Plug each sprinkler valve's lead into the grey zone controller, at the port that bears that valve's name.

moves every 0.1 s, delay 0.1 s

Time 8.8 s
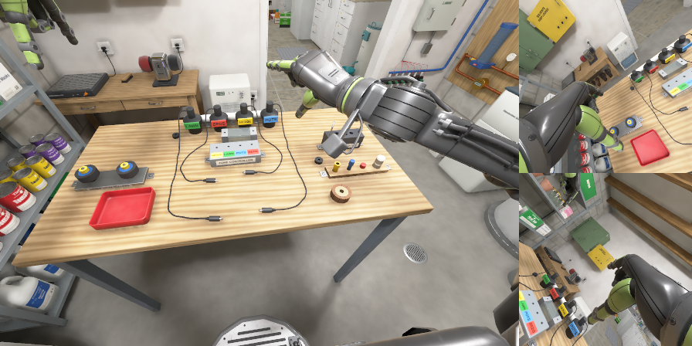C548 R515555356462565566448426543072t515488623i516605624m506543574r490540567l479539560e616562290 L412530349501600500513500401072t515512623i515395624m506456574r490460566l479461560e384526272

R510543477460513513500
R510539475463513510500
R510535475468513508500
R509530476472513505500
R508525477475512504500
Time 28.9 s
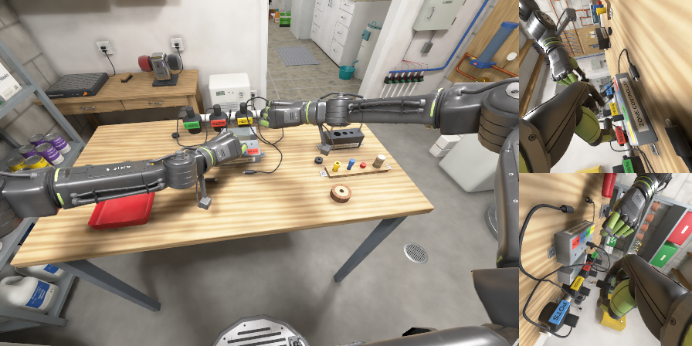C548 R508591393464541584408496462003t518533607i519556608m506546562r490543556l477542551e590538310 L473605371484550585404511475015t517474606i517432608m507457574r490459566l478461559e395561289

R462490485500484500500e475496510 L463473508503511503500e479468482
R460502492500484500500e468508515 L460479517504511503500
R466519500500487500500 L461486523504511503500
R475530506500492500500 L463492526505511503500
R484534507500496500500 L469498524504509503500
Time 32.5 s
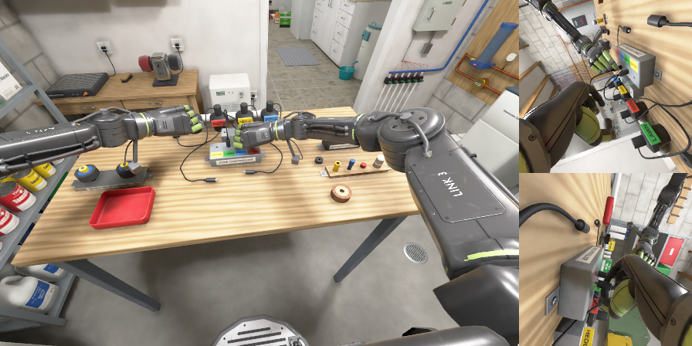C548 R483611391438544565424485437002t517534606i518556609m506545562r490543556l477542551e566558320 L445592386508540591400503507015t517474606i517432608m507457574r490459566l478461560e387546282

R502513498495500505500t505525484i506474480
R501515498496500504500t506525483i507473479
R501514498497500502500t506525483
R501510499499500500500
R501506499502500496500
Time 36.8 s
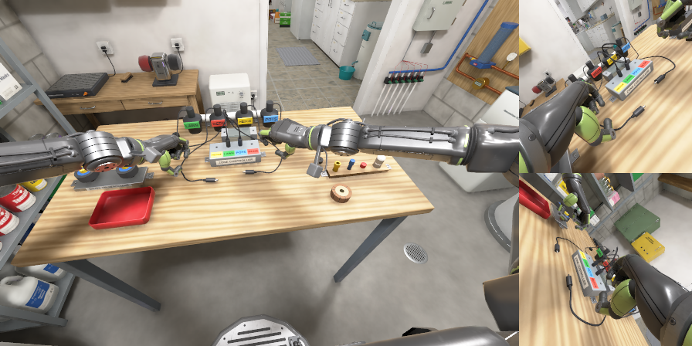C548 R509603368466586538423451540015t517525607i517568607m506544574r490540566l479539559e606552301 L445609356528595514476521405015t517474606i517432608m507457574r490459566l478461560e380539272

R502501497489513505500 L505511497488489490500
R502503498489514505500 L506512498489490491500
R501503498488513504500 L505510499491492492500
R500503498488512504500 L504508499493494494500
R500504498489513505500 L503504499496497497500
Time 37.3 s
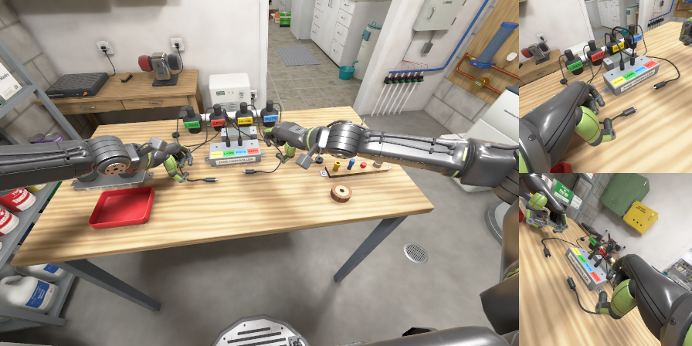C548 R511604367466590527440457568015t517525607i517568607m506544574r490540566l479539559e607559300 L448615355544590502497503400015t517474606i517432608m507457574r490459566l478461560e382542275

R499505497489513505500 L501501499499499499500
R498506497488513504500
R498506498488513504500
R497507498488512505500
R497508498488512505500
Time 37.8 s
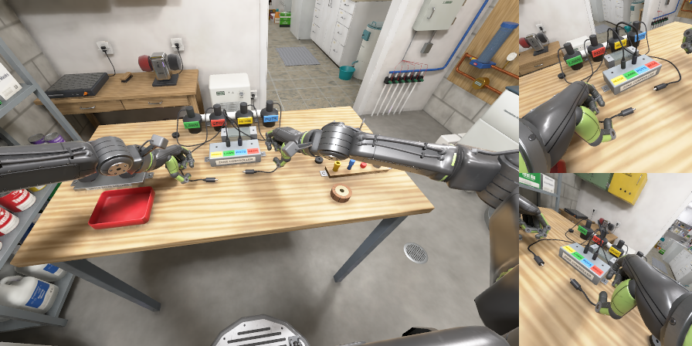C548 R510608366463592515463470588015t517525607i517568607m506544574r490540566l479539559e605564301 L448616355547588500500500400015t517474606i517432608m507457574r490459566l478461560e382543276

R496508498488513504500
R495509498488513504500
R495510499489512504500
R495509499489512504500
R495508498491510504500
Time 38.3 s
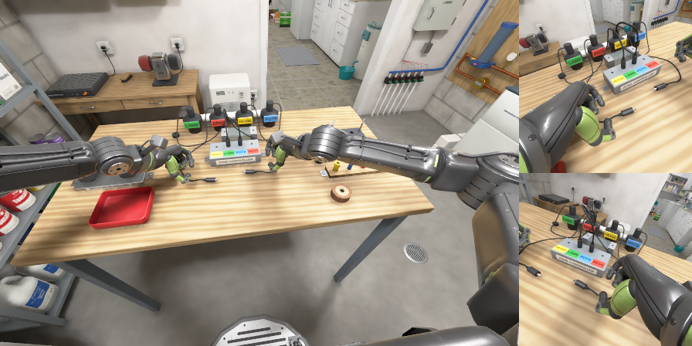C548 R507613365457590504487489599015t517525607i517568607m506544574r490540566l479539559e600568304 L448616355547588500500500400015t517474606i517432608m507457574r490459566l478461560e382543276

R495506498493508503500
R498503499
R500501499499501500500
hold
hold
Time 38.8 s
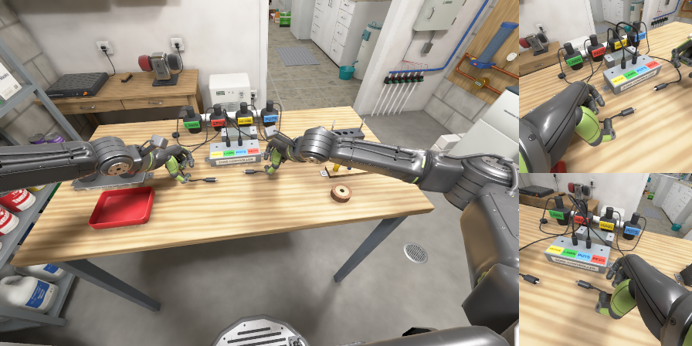C548 R505616364453588499499500600015t517525607i517568607m506544574r490540566l479539559e597570305 L448616355547588500500500400015t517474606i517432608m507457574r490459566l478461560e383543276

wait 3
R494499497500504500500t498490501i498510500 L509500498
R488501494500509500500 L518502498500499500500
R481503492500513500500t499492500i499508500e479508510 L525506497
R478505491500516500500e473510512 L527511497
R477511491500514500500e471515510 L520516498
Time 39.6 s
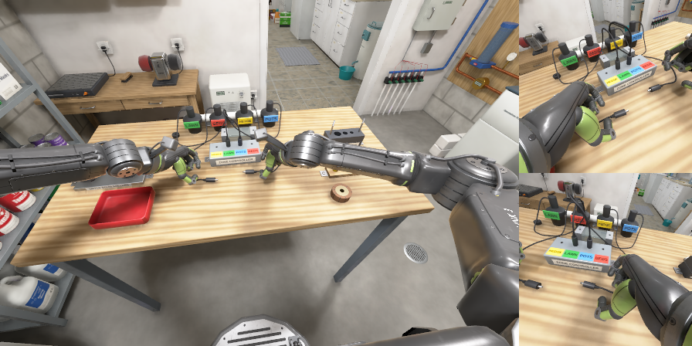C548 R501618363453588505511500599029t515516608i516577607m506544574r490540566l479539559e592573308 L455618354547588500501500400015t517474606i517432608m507457574r490459566l478461560e384545279

R481518491500511500500e475518506 L510519498501499499500
R489518495e484513502 L504515499
R495515497e493508500 L502512499500500500500
R499510499 L502507499
R501507499500500500500 L501504499
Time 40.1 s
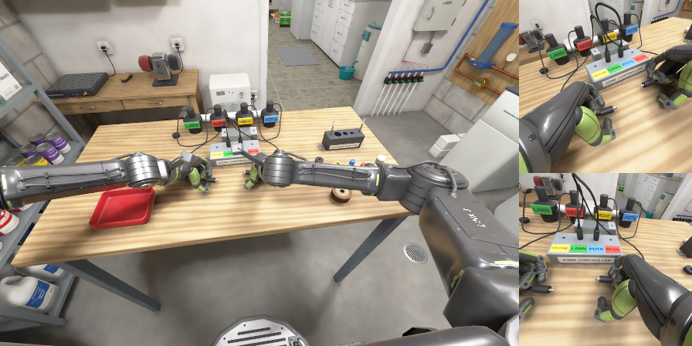C548 R493626360455588512526500596030t516516607i516578607m506544574r490540566l479539559e582580310 L461627354547588501501500400015t517474606i517432608m507457574r490459566l478461560e387553282

R501503499 L500501499
Lm499500501
Rt499500500
Lm499499501
Lm500499501
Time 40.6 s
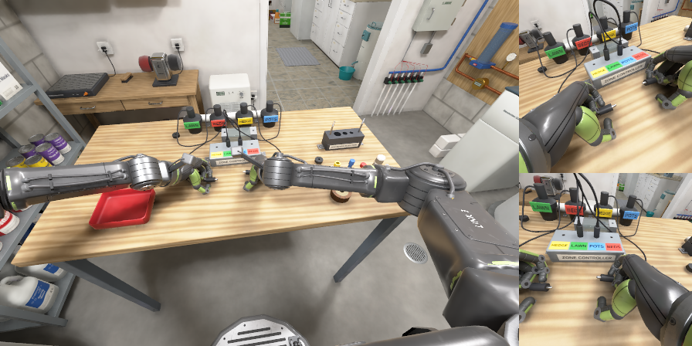C548 R492627360455588512526500596030t517516607i516578607m506544574r490540566l479539559e582581311 L461628354547588501501500400015t518474606i517432608m506457574r490459566l478461560e387554283

Lt499500500
hold
hold
Rt500505499i501495500 Lt500495500i501505500
hold
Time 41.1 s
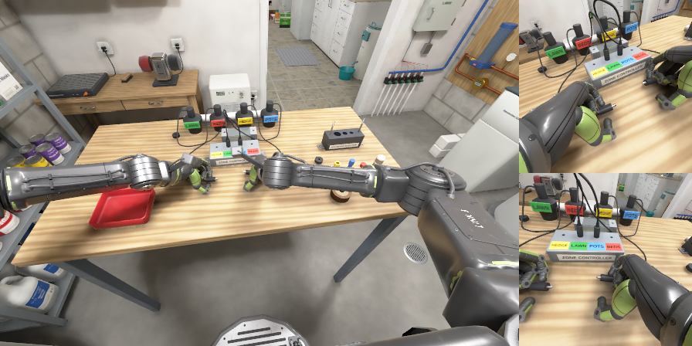C548 R492627361455588512526500596030t517516607i516578607m506544574r490540566l479539559e582581311 L461628354547588501501500400015t518474606i517432608m506456574r490459566l478461560e387554283

Ri500498500
Rt500504500i499502500 Li499500500
hold
Lt500502500i500501500
Lt500493497i502510496m500500499r500500499l501500499
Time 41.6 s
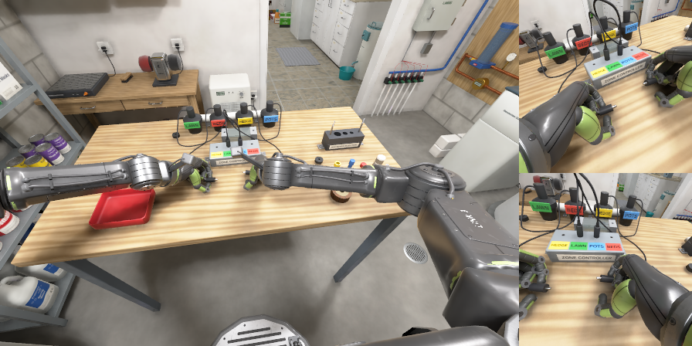C548 R492627361455588513527500596023t517522606i516576607m506544574r490540566l479539559e582581311 L461628354547588501501500400008t518469606i518436608m506456574r490459566l478461560e387554283

Lt502483491i504519489m500500497r500500497l501500497
Rt500500501 Lt503476487i505523485
Rt500507498i501491498m500500499r500500499l500501499 Lt502482490i503517489m500500497r500500497l501500497
Rt501517494i503481493m500500497r500500497l500500498 Lt502484492i503516492m500500497r500500497l501500497
Rt502525489i505474487l501500497 Lt501487495i502513495m500500497
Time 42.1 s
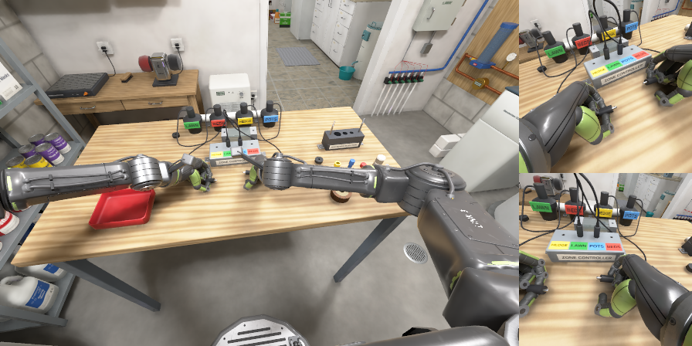C548 R492627360455588513526500596021t517523606i516575607m506544574r490540566l479539559e582581311 L461628354547588500501500400001t518465604i519442605m506456571r490459563l479461557e387554283

Rt502521491i504478489m500500497r500500497l501501497 Lt501492497i501509497m500500497r499500497l500500498
Rt503516494i503483493m500500497r500500497l501501497 Li501510495m500500497r499500497l500500498
Rt503516493i502484494m500500497r500500497 Lt501490494i501513492m500500497l500500498
Rt503516493i499484494r500501497l500500498 Lt501492495i501510494m500500497r500499497l500499498
Rt504518490i502481491m500500497r500501497l500500498 Lm500500497
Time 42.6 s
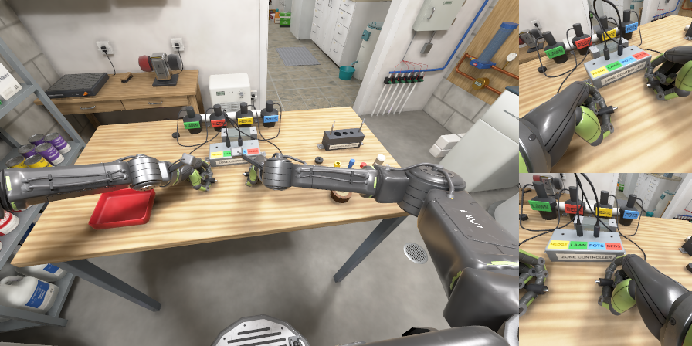C548 R492628360455588512526500596000t517538603i520561604m507544568r490540560l479540555e582581310 L461628354547588501501500400001t518465605i519441607m506456566r490460559l479461553e387554282

Rt504520488i504479489m500500497l500501498 Lm500499498l500499499
Rt504520487i503478487r500501498l500501498 Lr500499499l500499499
Lt500492496m500499499
Rt503521486i505477486m500501499r500501499l500501499 Lr500498499l500499499
hold
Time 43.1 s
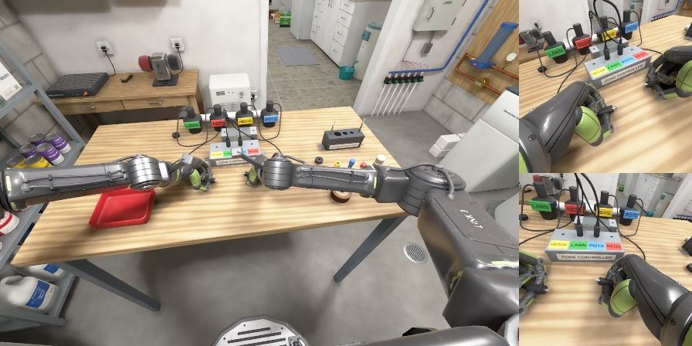C548 R492628360455588512526500596000t518539604i519561606m507544564r490541557l478541552e582581310 L461628354547588501501500400002t519465605i519441607m506455563r490458556l478459551e387554282

hold
Rr500501499
Rt503519487i504478487
Rt502509495i502488494m500499504r500499502l501499502
Rt500495501i499501500m500498508r500498507l500499504 Lt500489494i502512493
Rt500489501i499507501m500500507r500499505l500498505 Lt501486493i503514491
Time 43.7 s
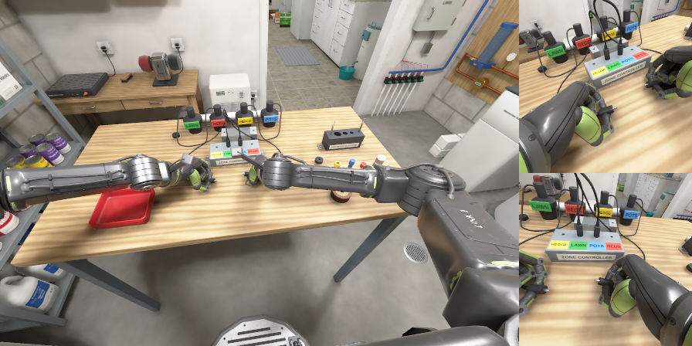C548 R492628360455588512526500596000t517538604i519561606m507544564r490542557l478541552e582581310 L461628354547588501501500400002t519465605i519441607m506455562r490457556l478458551e387554282

Rt500488502i499508502m500500506r500499505 Lt500490495i502511494
R501500499t500488502i499507501m500501505r500500504l500500502 Lt501492496i502510495
Rt500491502i499505501r500500505l501500502
Rr500500505
Rt499502500i500498500r500501502l501499502 Lt500489494i502512493
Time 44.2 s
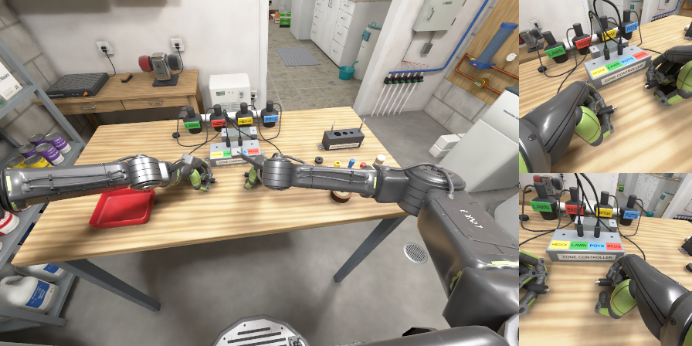C548 R492627360455588513526500596018t518524606i517569607m507544574r490540564l478540557e582581311 L461628354547588501501500400002t519465605i519442607m506455562r490457556l478458551e387554283

Rt500512497i502490497m500500498r500501498l501500500 Lt501486493i503514492
R502496500t501521492i503481491m500500497r500500497l500500498 Lt500490495i502511494
R504487500500499500500t502523490i504479489m500500497r500500497l501500497
R508479502500496501500t500493502i499507503m499500502r500500502l500500502 Lt501488494i503513493
R515476505500491500500t499489503i498512505r500500502l500500502 Lt501485492i503515491
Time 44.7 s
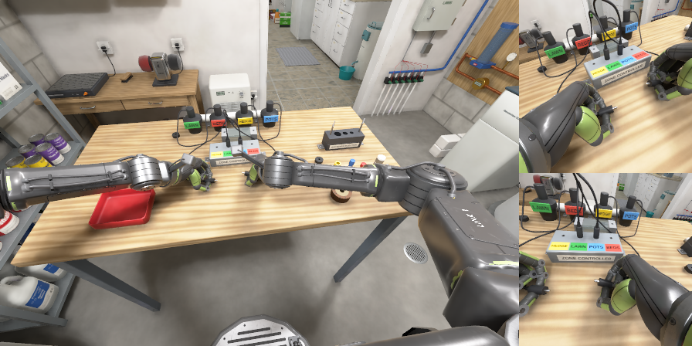C548 R493625360455588512526500597002t518535603i519559603m507544571r490540564l479539557e582580310 L461628354547588500501500400002t518465605i518442606m506455562r490457556l478458551e387554282

R520479507500487500500t499488503i497513505m500500503l500500503 Lt502483490i504517489
R522486508500486500500t499494502i498505501 Lt502480488i504519487
R520492507500487500500t500500501i500499500e522485492 Lt502484491i504516490
R516496505500490500500e517488493 Lt501488494i503513492m500499498r499499498l500499499
R511497504500493500500t500502500 Lt500491496i502511494m500499499r499499499
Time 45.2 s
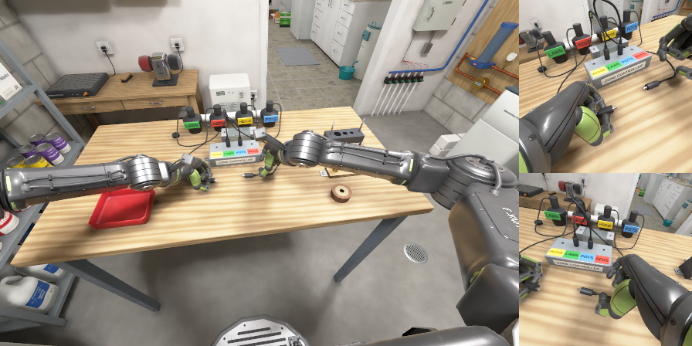C548 R502617364453588502505500600018t517524607i517571608m506544574r490540566l479539559e594571307 L460628354547588501501500400001t518465605i519442606m506455562r490457556l478458551e387554282

Ri500499500
R501499500 Lt500492496i502510495m500501501l500500501
Lt501489494i503512493r500500501
Lt501486492i503514491l501501501
Lt501486493
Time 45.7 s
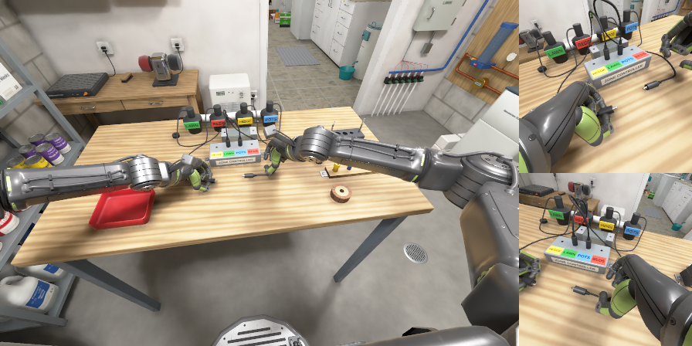C548 R505616365453588499499500600015t517526607i517569608m506544574r490540566l479539560e597570306 L461628354547588500501500400002t518465605i520442607m506455562r489456555l477457550e387554282

Lt501491496i497510494r500500499
Lt502488494i501513492
hold
hold
Lt501491496i502510495
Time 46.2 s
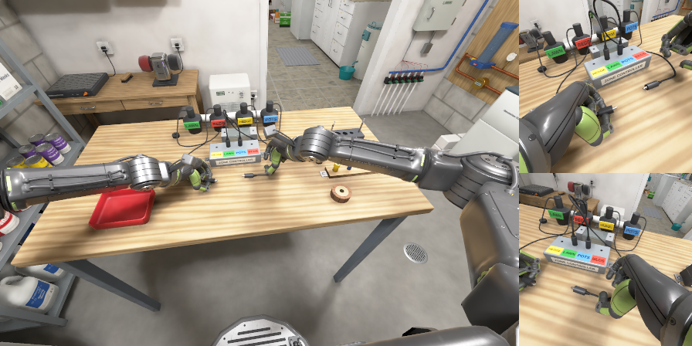C548 R505616365453588499499500600015t517526607i517569608m506544574r490540566l479539560e597570306 L461628354547588500501500400002t518465605i518442606m506455562r490457555l478458551e387554282

Lt501492496i502509495
Lt501490495i502511494
hold
hold
L498491499503502503500r500500501
L494482499506505505500t502488493i503513492
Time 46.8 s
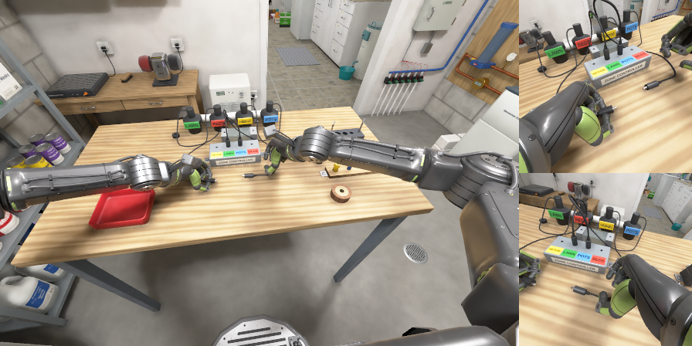C548 R505616365453588499499500600015t517526607i517569608m506544574r490540566l479539560e597570306 L460628354546589501501500400002t518465605i518442607m506455562r490457555l478458551e387554282

L491474501509508507500t501492496i502510495r500500499
L489472501510510510500r500500499e495477493
L487472503511510511500e496476493
R500499499 L485474504512510510500e496479492
L485476505512511510500e497480492
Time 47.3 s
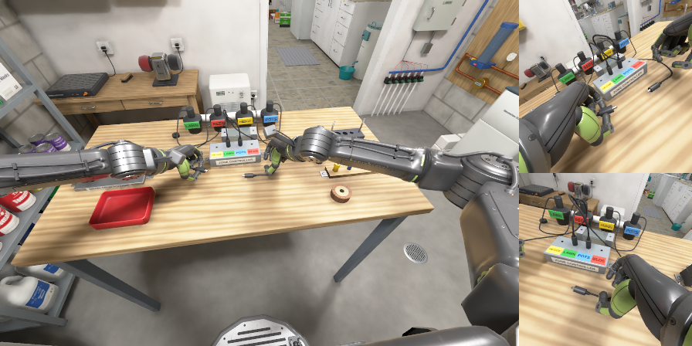C548 R505616365453588499499500600015t517526607i517569608m506544574r490540566l479539560e597570306 L454615356532594511483517403002t519465605i518442607m506455562r490457555l478458551e384545279

L484477506511511511500e498483493
L483479507511510511500e498482492
L483480507512510511500
L484482508511511511500
L485484508511511510500
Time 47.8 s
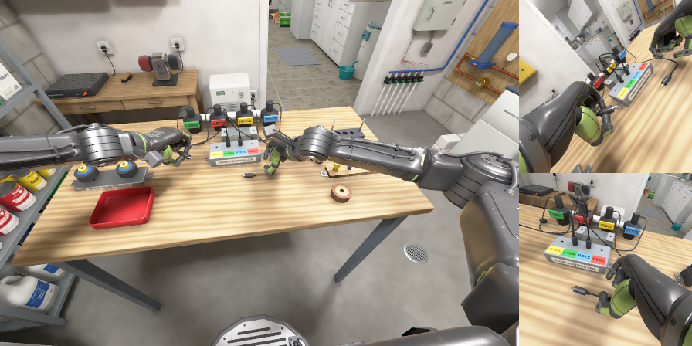C548 R505616365453588499499500600015t517526607i517569608m506544574r490540566l479539560e597570306 L444603360517595527460532414002t519465605i518442607m506455562r490457555l478458551e382535274

L486486508512510510500
R499499499 L488488508512510511500t500490495i502511493
R492500496 L489490507511511511500t500492496i502510494
R485502493501499501500 L490491508511511511500
R477506490501498501500 L491493508512510510500
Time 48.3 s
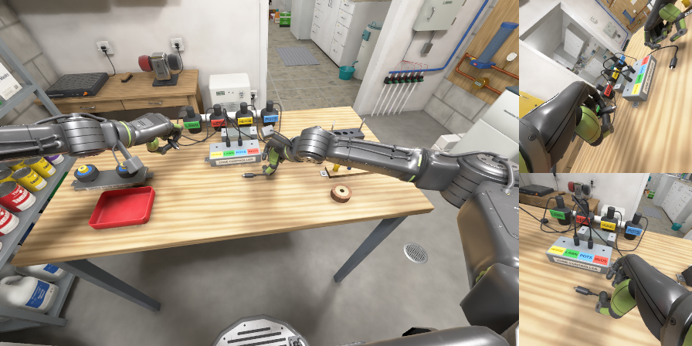C548 R503617364453588499499500600015t517526607i517569608m506544574r490540566l479539560e596570306 L437597366506589545437538433002t518465605i518442607m506455562r490457555l478458551e382530271

R474509488 L492494508512510510500
R480515490500499500500 L492495507511511510500t500490495i502511493
R489518494e489508503 L493494507512511510500t500492496i502510494
R496517497 L494495507512510511500
R499511499 L494496508512510511500t501490495i502511494
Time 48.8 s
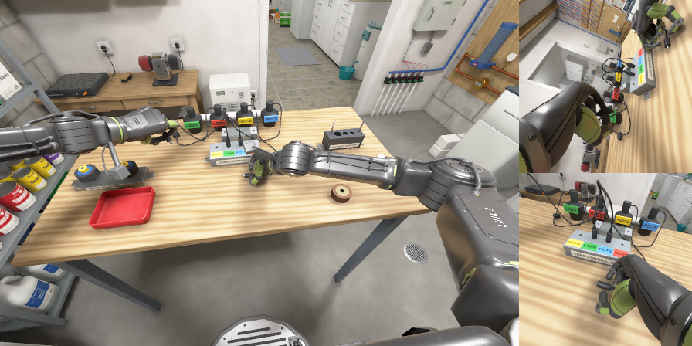C548 R493624360453588499496500600015t517526607i517569608m506544574r490540566l479539560e589575309 L432594371500578563418536456002t518465605i518442607m506455562r490457555l478458551e381533270

R501507499 L495497508511511510500t501492496i502510495
R501505499 L494498508511511510500t501490495i502511494
L495498508512510510500t500492496i502510494
L495498508512510510500t500490495i502511493
L495499508512511511500
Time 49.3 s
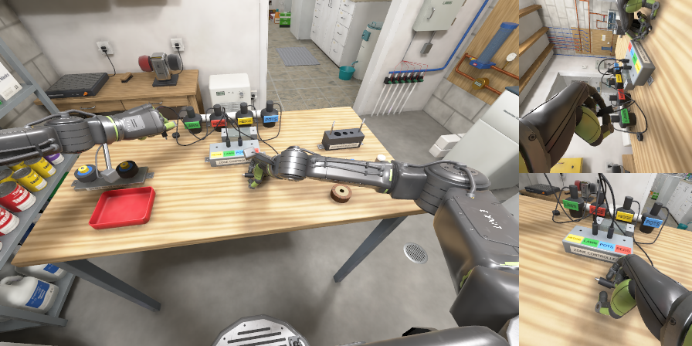C548 R493627360453588499496499600015t517526606i517568608m506544574r490540566l479539560e588577309 L429593377500562579405526480002t518465605i518442607m506455562r490457555l478458551e380538271

L496499508511511511500t501492496i502510494
Ri500499500 L496500508511510510500
L496499508511510509500
Rm499500500 L496500506509508508500t500490495i502511494
Ri500500499 L498499505507506507500t500492496i502510495
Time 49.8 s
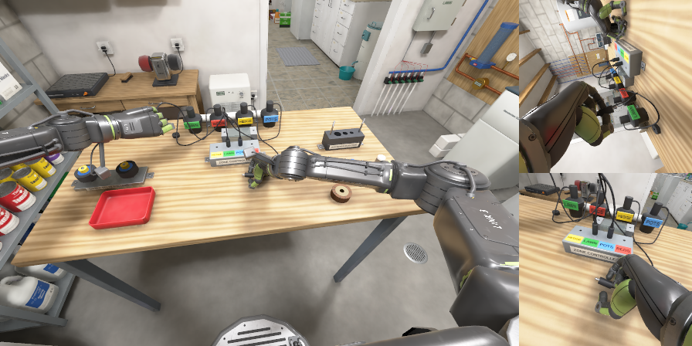C548 R493627360453588499496500600015t517526606i517568608m506544574r490540566l479539560e588577309 L426592382506545589400509503002t518465605i518442607m506455562r490457555l478458551e381543274

L499499503504504504500
hold
L501499499i502510494
Ri500500501m500500501
hold
